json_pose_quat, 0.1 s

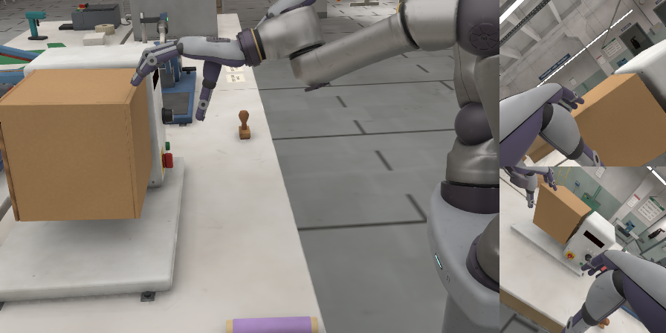R 482 -138 1168, 0 0 -100, 98 22 0, 106, tips 16 -12 136, 28 115 137, 5 116 138, -18 116 134. L 656 195 1172, 58 13 -80, -78 -18 -60, 106, tips 17 13 136, 28 -115 137, 6 -116 138, -18 -116 134. Camera 370 1065 1451, 15 -89 -42, -99 -15 -3
{"right": {"position": [0.482, -0.138, 1.168], "rotation": [0.000, 0.626, 0.779, 0.000], "gripper": 0.106, "thumb": [0.016, -0.012, 0.136], "index": [0.028, 0.115, 0.137], "middle": [0.005, 0.116, 0.138], "ring": [-0.018, 0.116, 0.134]}, "left": {"position": [0.656, 0.195, 1.172], "rotation": [0.244, -0.742, 0.592, -0.197], "gripper": 0.106, "thumb": [0.017, 0.013, 0.136], "index": [0.028, -0.115, 0.137], "middle": [0.006, -0.116, 0.138], "ring": [-0.018, -0.116, 0.134]}}

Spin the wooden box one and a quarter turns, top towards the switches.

{"right": {"position": [0.482, -0.138, 1.167]}, "left": {"position": [0.698, 0.205, 1.179], "rotation": [0.251, -0.740, 0.591, -0.201], "thumb": [0.017, 0.012, 0.136], "middle": [0.005, -0.115, 0.138]}}
